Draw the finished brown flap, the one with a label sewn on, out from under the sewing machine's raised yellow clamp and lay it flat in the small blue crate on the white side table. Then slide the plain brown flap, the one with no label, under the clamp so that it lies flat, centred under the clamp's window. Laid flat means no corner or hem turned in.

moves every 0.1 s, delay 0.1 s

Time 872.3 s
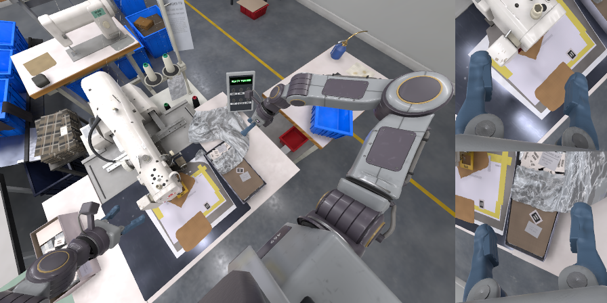C569 R520636330450586491539532586072e591561301 L427626249516582555595502469072e416565162

hold
B499503500
B496510500
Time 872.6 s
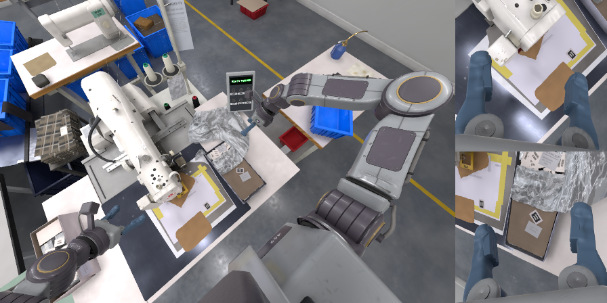C569 R520636330450586491539532586072e591561301 L427626249516582555595502469072e416565162

B492520501
B487530501
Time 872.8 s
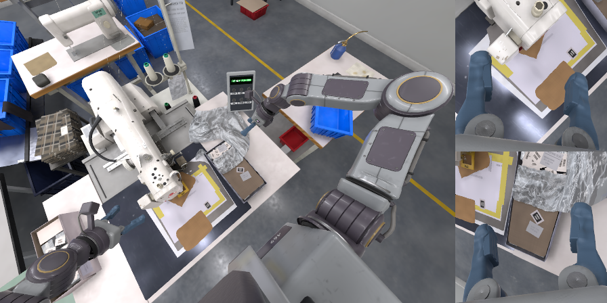C569 R520636330450586491539532586072e592561302 L427626249516582555595502469072e417565163

B483540501
B480548501
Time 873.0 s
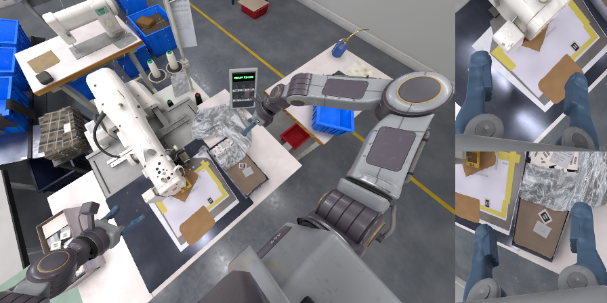C569 R520636330450586491539532586072e591561301 L427626249516582555595502469072e416565162

B477554501
B475559501
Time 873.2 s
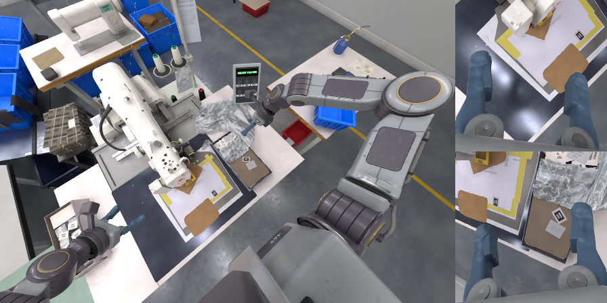C569 R520636330450586491539532586072e593561304 L427626249516582555595502469072e418565165

B473563501
B473565502
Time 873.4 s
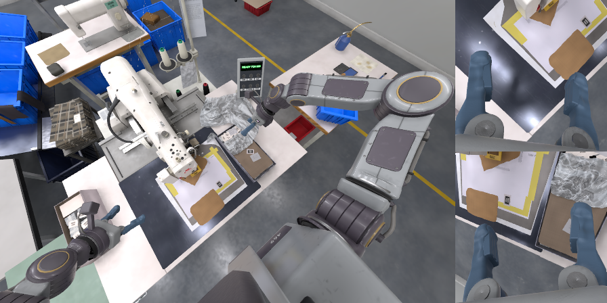C569 R520636330450586491539532586072e593561304 L427626249516582555595502469072e418565165

B473565502
B473564502
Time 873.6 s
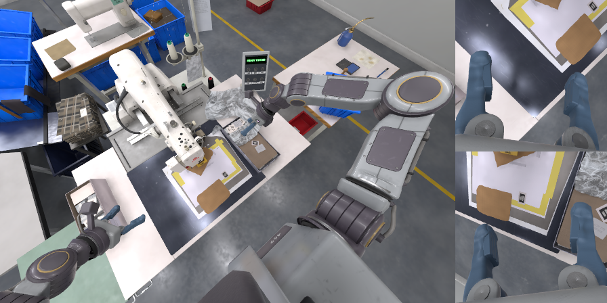C569 R520636330450586491539532586072e593561304 L427626249516582555595502469072e418565165

B474561501
B476556501
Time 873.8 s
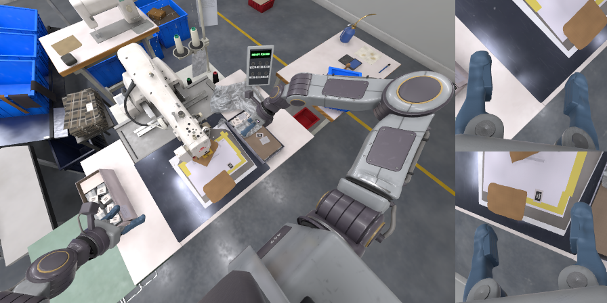C569 R520636330450586491539532586072e593561304 L427626249516582555595502469072e418565165

B480549501
B483541501
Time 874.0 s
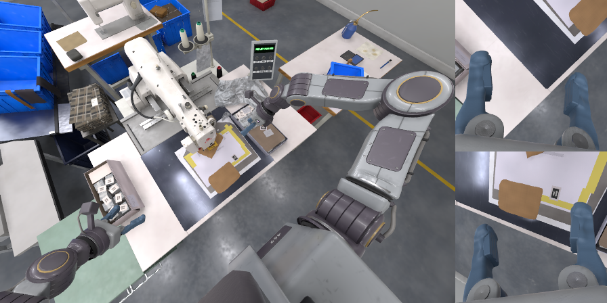C569 R520636329450586491539532586072e591561301 L427626249516582555595502469072e416565162

B486533501
B490523501
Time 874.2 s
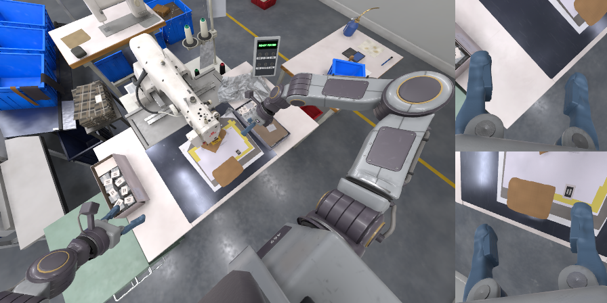C569 R520636330450586491539532586072e592561303 L427625249516582555595502469072e417565164

B494513500
hold
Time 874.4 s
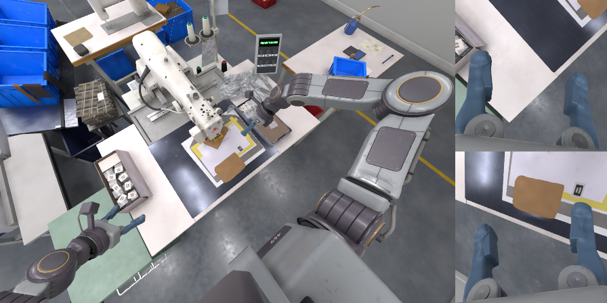C569 R520636329450586491539532586072e592561302 L427625249516582555595502469072e416565163

hold
hold
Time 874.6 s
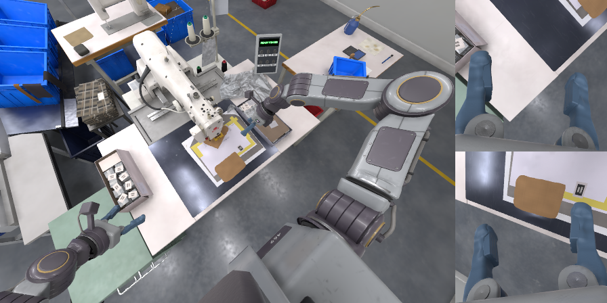C569 R520636330450586491539532586072e591561301 L427626249516582555595502469072e416565162

hold
hold
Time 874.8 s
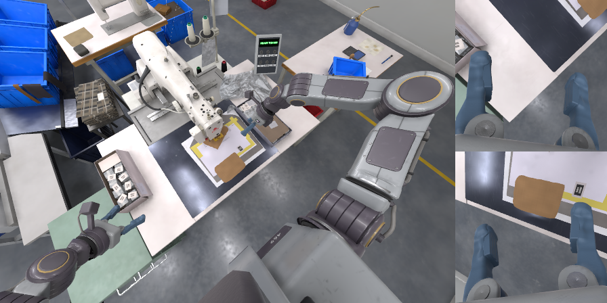C569 R520636330450586491539532586072e591561301 L427626249516582555595502469072e416565162

R496506499503502501500
R491513498506505503500
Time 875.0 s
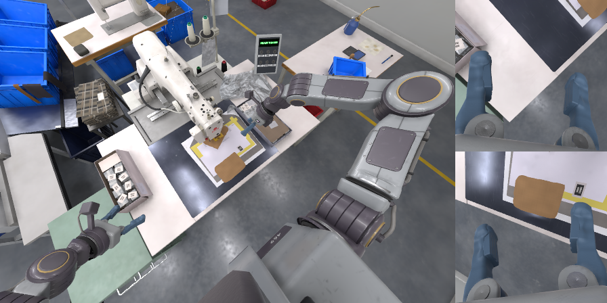C569 R520636330450586491539532586072e591561301 L427626249516582555595502469072e416565162

R485523495510509505500
R480530494513512507500
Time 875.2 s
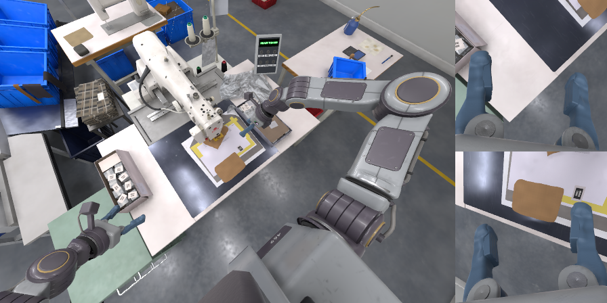C569 R519639329448585495541530586072e591562301 L427626249516582555595502469072e416565162

R477534493516514508500
R476535493517515508500
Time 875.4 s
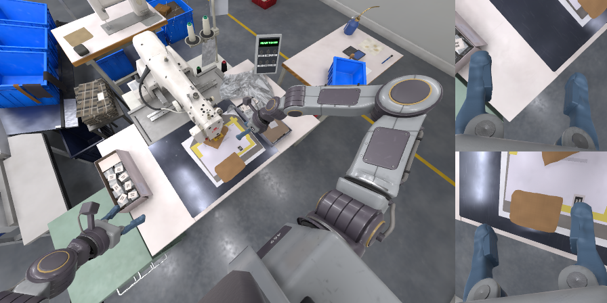C569 R515644329445584505546525585072e591564302 L427626249516582555595502469072e416565162

R476535493518515509500
R476535493518515509500
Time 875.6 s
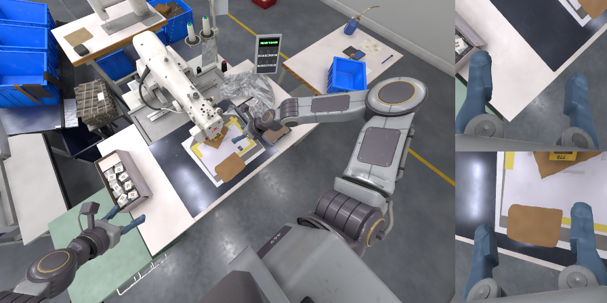C569 R511649328443580517552519584072e590567304 L427626249516582555595502469072e416565162

R477535492518516509500
R477536492518516509500
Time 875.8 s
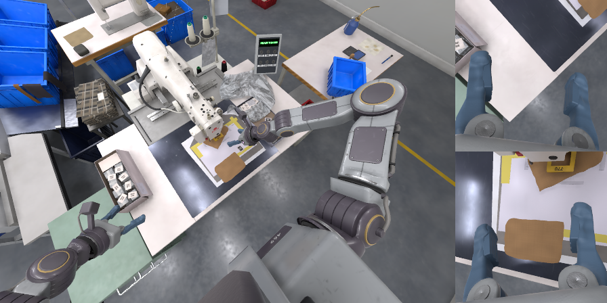C569 R507655327441575529557513581072e586571307 L427626249516582555595502469072e416565162

R477536492518516509500
R477536492518516509500
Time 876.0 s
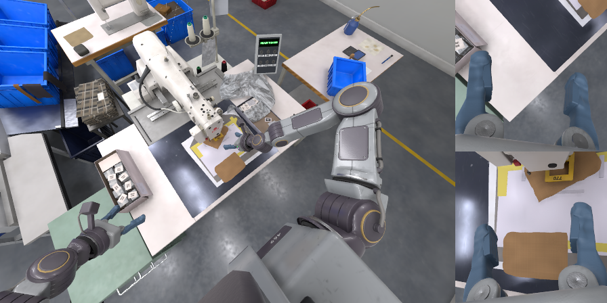C569 R504661326441569542564509577072e580576310 L427626249516582555595502469072e416565162

R478535492517515509500
R480534491516514509500
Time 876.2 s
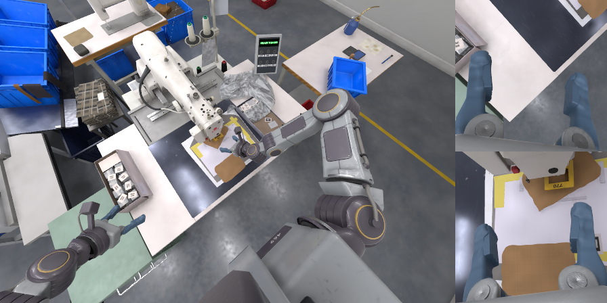C569 R500666325442561553570504572072e572583312 L427626249516582555595502469072e416565162

R484529492513512507500
R487522493510509505500
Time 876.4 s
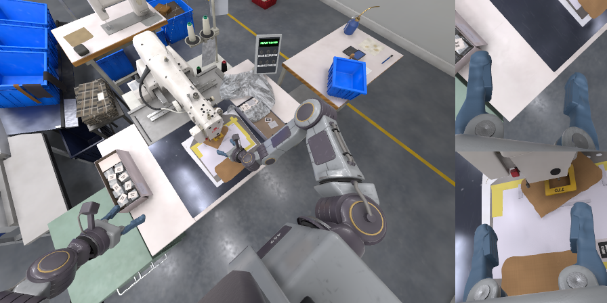C569 R496673323444552564576501565072e559596312 L427626249516582555595502469072e416565162

R491513495506506503500
hold
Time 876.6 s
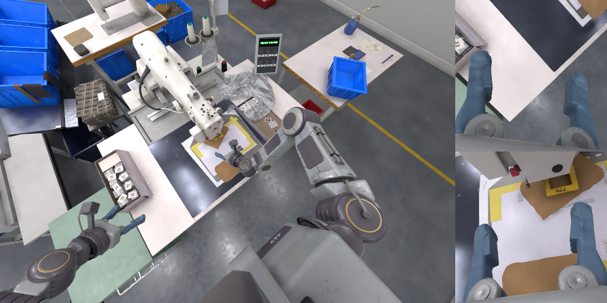C569 R495675323445549568578500563072e556598311 L427626249516582555595502469072e416565162

hold
hold
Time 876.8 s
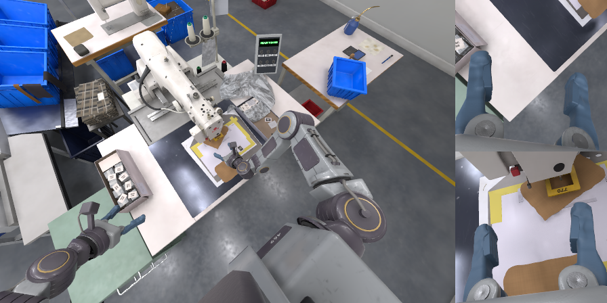C569 R494676322446547570579500561072e552601310 L427626249516582555595502469072e416565162

hold
R498509507499500500491
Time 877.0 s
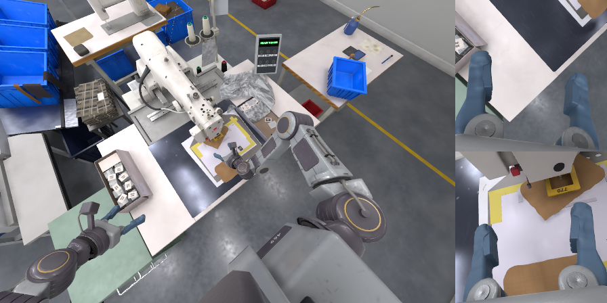C569 R494676322446547570579500561072e552601310 L427626249516582555595502469072e416565162

R495518516498500499474
R493531527497500498500
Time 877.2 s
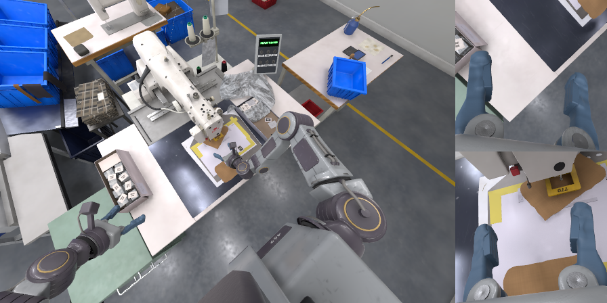C569 R494677323446548570579500561071e552602310 L427626249516582555595502469072e416565162

R491541535496500496466
R489547540494500495500
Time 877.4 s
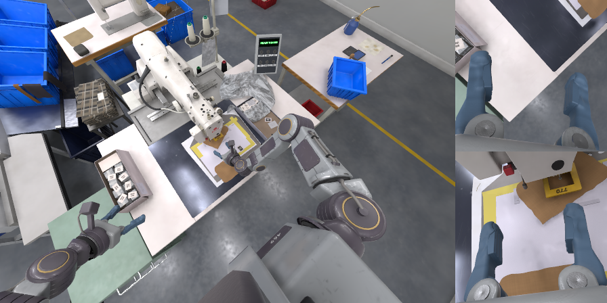C569 R492684329447549569579500561052e555607309 L427626249516582555595502469072e416565162

R486548540494500495481
R486542534494500496500
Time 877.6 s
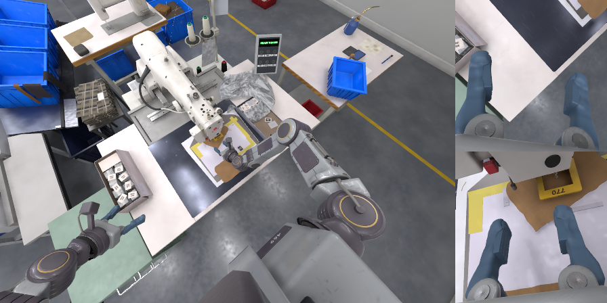C569 R490690334447552567579500561038e554609308 L427626249516582555595502469072e416565162

R487534526495500496500
R491526516
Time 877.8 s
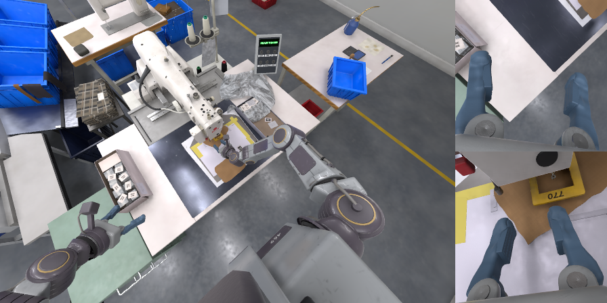C569 R488697340449555566579500562033e552614305 L427626249516582555595502469072e416565162

R494519509
R497512504
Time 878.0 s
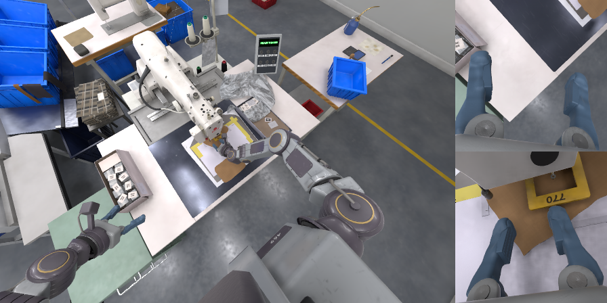C569 R486701342449557565579500561033e549617303 L427626249516582555595502469072e416565162

hold
hold
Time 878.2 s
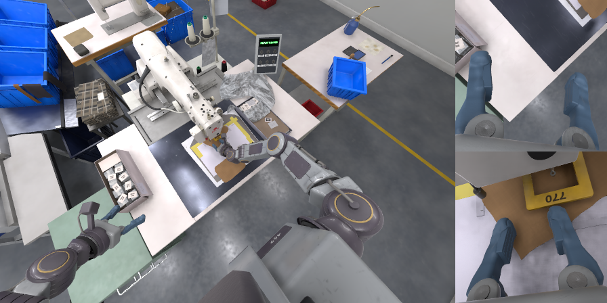C569 R486703343450557565579500561033e548619301 L427626249516582555595502469072e416565162

R500501500
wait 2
R500502500
R500503500500500500490
R500503500500500500490
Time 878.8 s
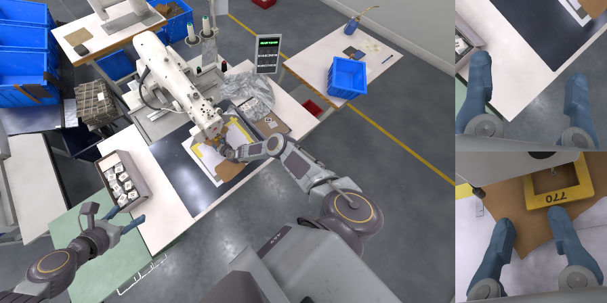C569 R485703343450557565579500561033e547620301 L427626249516582555595502469072e416565162

R501502499500500500490
hold
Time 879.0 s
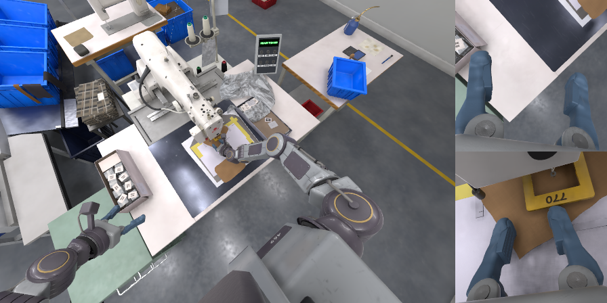C569 R485703343450557565579500561031e547620301 L427626249516582555595502469072e416565162

R501502498499500500490
R502502499499500500490
